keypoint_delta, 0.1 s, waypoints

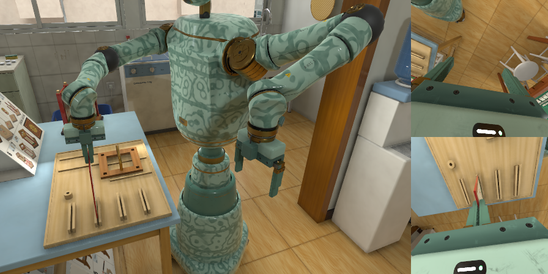R -363 497 751, -5 100 -2, 93 5 37, 3. L 131 427 566, -1 100 1, 60 1 -80, 110. Base. Camera 717, 1 48 88, 100 -2 0

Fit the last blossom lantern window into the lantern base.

R492485513505500503497499499 L501500501499501498499501498 B500500501
